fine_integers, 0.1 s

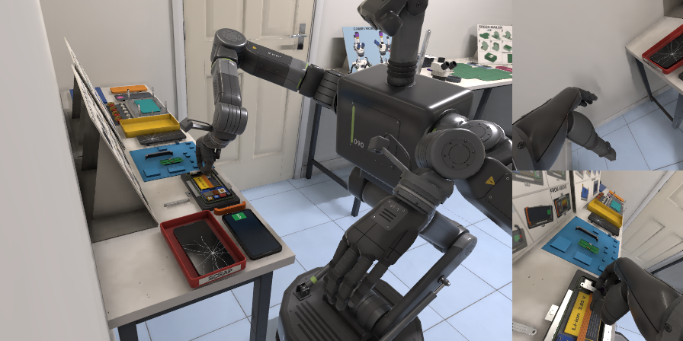R 461 -276 830, 15 0 -99, -13 -99 -2, 0, tips 17 35 107, 19 53 108, 6 43 70, -10 41 62, -21 39 57. L 453 302 939, 0 0 -100, -100 0 0, 96, tips 15 12 123, 21 -106 124, 4 -106 125, -13 -107 122, -28 -104 102. Base. Camera 815 553 1341, -47 -73 -49, -85 52 6
46124,-27557,83029,-31192,2100,-2358,0,1734,3513,10682,1896,5319,10817,630,4320,7025,-993,4059,6244,-2138,3934,5668,45324,30180,93874,22204,-22199,-17,9600,1504,1199,12309,2111,-10566,12423,399,-10620,12530,-1255,-10690,12154,-2815,-10436,10222,0,0,0

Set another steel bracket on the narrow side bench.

46522,-27551,83138,-31196,2093,-2359,0,1758,3607,10544,1921,5225,10727,625,4328,7025,-999,4070,6216,-2099,3930,5707,45329,30173,93873,22211,-22207,-18,9600,1502,1198,12309,2112,-10566,12423,399,-10620,12530,-1256,-10690,12154,-2816,-10436,10223,0,-11,0
